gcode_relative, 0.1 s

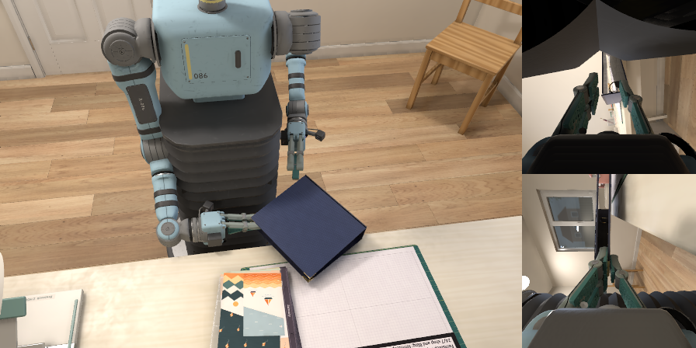R 324 68 25, -1 100 -2, 0 -2 -100, 2. L 179 198 60, 97 -22 -12, -9 13 -99, 35. Camera 948 -37 928, -66 12 -75, 15 99 2

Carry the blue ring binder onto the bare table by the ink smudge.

T1 G91 G1 X-0.2 Y0.0 Z2.3 A0.0 B0.0 C0.0 S0.0
T2 G91 G1 X-0.3 Y0.5 Z0.0 A0.0 B0.0 C0.0 S41.8
